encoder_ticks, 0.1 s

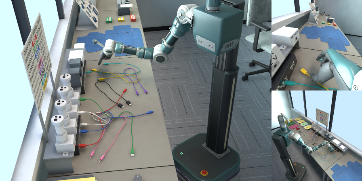R joints 10 26 38 79 -25 -79 102, 378 -685 80, 35 -32 -88, -68 -74 0, 34, tips 15 14 124, 15 84 126, 7 44 75, -10 40 66, -21 39 60. Torso joints 735. Base. Camera 1247 1087 1168, -45 -69 -57, -82 57 -5
2167,2347,2476,2942,1761,1146,3204,34,15,14,124,15,84,126,7,44,75,-10,40,66,-21,39,60,735,0,0,2048

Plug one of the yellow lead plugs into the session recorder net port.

2203,2351,2463,2902,1733,1132,3233,20,15,24,124,15,72,126,7,44,75,-10,41,66,-21,39,59,735,0,0,2048
